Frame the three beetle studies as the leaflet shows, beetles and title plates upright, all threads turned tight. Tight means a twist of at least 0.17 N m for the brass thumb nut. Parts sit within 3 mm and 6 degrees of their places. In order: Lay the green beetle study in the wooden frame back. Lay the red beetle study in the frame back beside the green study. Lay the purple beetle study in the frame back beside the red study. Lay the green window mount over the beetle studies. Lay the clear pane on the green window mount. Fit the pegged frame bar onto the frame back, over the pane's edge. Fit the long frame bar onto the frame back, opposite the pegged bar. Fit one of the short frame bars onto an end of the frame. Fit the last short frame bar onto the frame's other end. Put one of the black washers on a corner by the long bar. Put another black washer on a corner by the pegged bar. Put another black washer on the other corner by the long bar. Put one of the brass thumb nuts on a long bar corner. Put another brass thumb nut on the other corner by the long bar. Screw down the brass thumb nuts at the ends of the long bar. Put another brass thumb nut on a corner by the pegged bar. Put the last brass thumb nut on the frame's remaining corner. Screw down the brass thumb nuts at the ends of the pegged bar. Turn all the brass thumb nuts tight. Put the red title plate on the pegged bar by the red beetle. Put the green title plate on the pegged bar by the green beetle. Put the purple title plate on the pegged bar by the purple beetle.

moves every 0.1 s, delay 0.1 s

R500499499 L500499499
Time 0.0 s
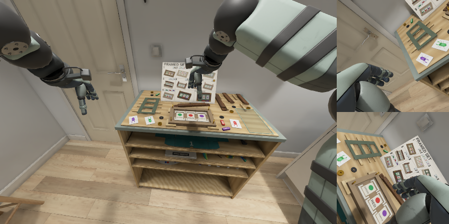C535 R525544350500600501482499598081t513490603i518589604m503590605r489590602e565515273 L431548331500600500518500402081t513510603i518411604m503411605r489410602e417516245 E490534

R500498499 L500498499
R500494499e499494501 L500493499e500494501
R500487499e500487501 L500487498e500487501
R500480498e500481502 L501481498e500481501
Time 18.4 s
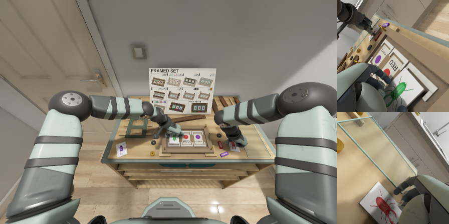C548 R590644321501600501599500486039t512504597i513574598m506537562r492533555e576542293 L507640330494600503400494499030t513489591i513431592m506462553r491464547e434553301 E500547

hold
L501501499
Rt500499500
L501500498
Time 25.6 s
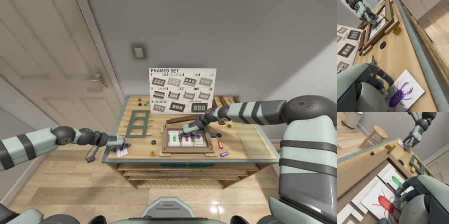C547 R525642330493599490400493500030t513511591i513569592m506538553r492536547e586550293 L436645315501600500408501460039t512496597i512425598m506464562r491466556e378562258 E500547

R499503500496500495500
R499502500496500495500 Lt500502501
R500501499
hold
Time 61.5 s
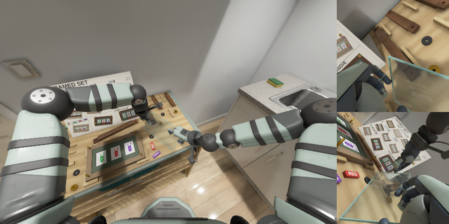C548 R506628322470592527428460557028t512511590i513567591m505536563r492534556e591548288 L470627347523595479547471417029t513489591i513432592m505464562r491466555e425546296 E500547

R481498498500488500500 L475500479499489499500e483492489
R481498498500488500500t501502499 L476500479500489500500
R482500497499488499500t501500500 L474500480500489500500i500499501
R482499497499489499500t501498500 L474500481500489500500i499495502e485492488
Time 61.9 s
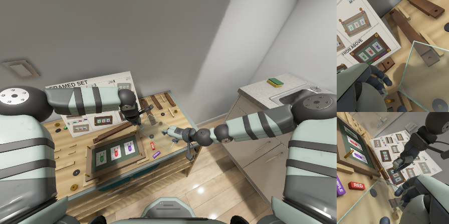C548 R498627321467592520418461542026t512513590i513567591m505536563r492534556e587547291 L459627339528595483560469426026t513489591i514438590m505464562r491466555e417543292 E500547

R482499497500489499500 L475500480500488500500e486491487
R482499497500488500500 L477500480500488500500e485495488
R482499497500488500500t500499500 L477500480499489499500i500498500e485496487
R481499498500489500500 L477499481499489499500e487492486
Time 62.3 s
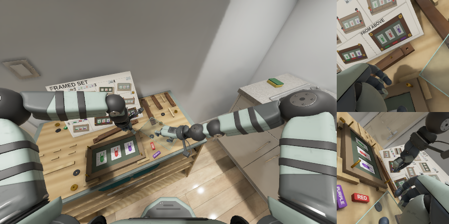C548 R490627320465593514412462528028t513512590i513567591m505536563r492534556e581547294 L449627331531594488572469438028t513489591i513433592m505464562r491466555e410540286 E500547

R481499498499489499500 L477499480500489500500e488494486
R481499498499489499500 L478500480500489500500e489494487
R480499498500489500500 L478500480499489500500e490494486
R480499498500489500500 L479499480499488500500e489496487
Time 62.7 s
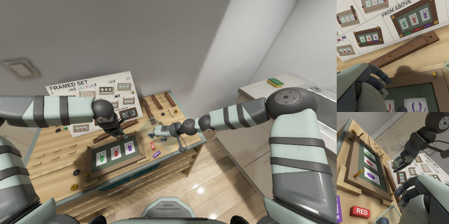C548 R483627320464593508408463515028t513511590i513567591m505536563r492534556e574547297 L440627324533594492579468448029t513489591i513432592m505464562r491466555e404537280 E500547

R480499498500489500500 L480500480500488500500e487499486
R481499498500489500500 L481499482500490500500e489498487
R488500499 L488499488500494500500e494498492
R496499499500498500500
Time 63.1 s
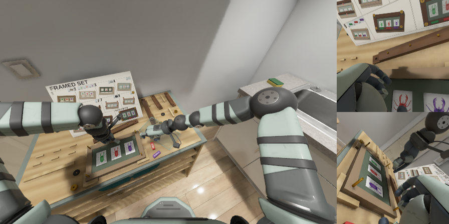C548 R473627319464593501407464498028t513511590i513567591m505536563r492534556e566549300 L431627316535594498587467464029t513489591i513432592m505464562r491466555e399536273 E500547

hold
hold
hold
hold
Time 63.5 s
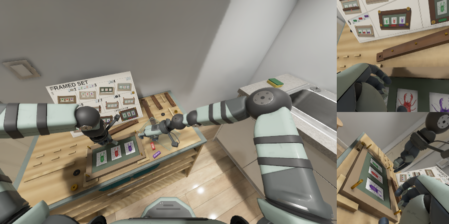C548 R472627319464593500407464497028t513511590i513567591m505536563r492534556e564550300 L429628315535594499588467466029t513489591i513432592m505464562r491466555e398536272 E500547

R491499499500495500500 L492500491500495500500e499497494
R483499499500491500500 L484499483500490500500e495494487
R478499498500489500500 L481499480500489500500e490497484
R477498498500489500500 L481499480499489500500
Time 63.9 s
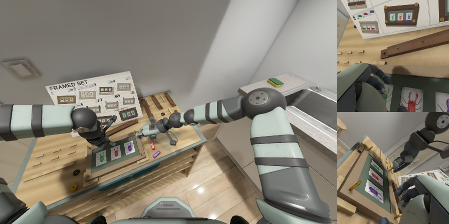C548 R470627319464593498407464492028t513511590i513567591m505536563r492534556e561551301 L427627312535594500590467470029t513489591i513432592m505464562r491466555e397534269 E500547

R477499497499488500500 L482499480499489500500
R478499498499489500500 L482499481500489500500e490500484
R479500498500490500500 L484499482500489500500e494496485
R481499498500490500500 L486499484500490500500e494498487
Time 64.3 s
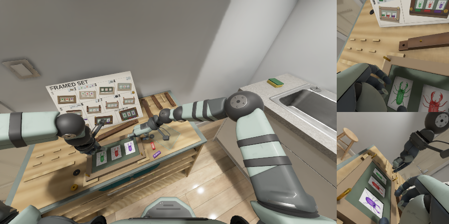C548 R459627318465593491410464476028t513511590i513567591m505536563r492534556e551555303 L418628304535594506593466487029t513489591i513432592m505464562r491466555e392535262 E500547

R484501498500492500500 L489500486499492500500
R488503498500494500500 L491503489499494500500
R493508498500496500500 L495507493500496500500
R497510499 L498510496
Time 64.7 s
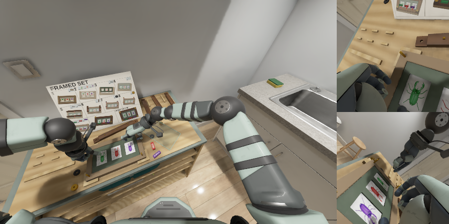C547 R452628317467593487413464465028t513511590i513567591m505536563r492534556e543560303 L413628299535593509594465499029t513489591i513432592m505464562r491466555e389535257 E500547

R500507499 L500507498
R501502499
hold
hold
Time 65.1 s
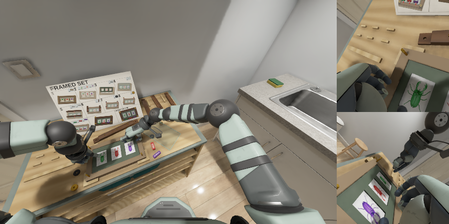C548 R451631317467593486414464464028t513511590i513567591m505536563r492534556e541562303 L412631298534593510594465500029t513489591i513432592m505464562r491466555e388537258 E500547

hold
hold
L502499499
hold
L502499499
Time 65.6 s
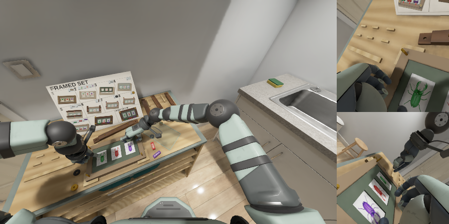C547 R451631317467593486414464464028t513511590i513567591m505536563r492534556e541562303 L412631298534593510594465500029t513489591i513432592m505464562r491466555e388537258 E500547

hold
hold
R503494499 L502494500500501501500
R506490499500502500500 L504490503501504501500
R517491499500507498500 L511491511505514503500
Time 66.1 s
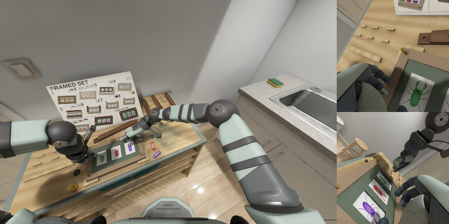C548 R451630317467593486414464464028t513511590i513567591m505536563r492534556e541562303 L413631298534594510594466500029t513489591i513432592m505464562r491466555e389536258 E500547

R530495499500513496500 L519495519508524504500
R544496499500519494500 L526496526511534506500
R553496499500524493500e545469490 L530496531512540506500
R557496498500527493500 L532496533513543506500
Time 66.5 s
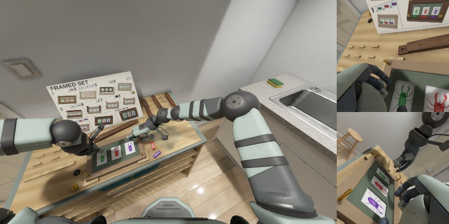C548 R462628318470595491407469480028t513511590i513567591m505536563r492534556e552552302 L419628306532594509590473467029t513489591i513432592m505464562r491466555e392534261 E500547

R558496497501528494500 L531496534513543506500e490518503
R559497497501528494500 L531496534512544507500e486523501
R558497498502527495500 L531497534512544506500e484526499
R555497499502525496500 L531497533511544506500e485525498
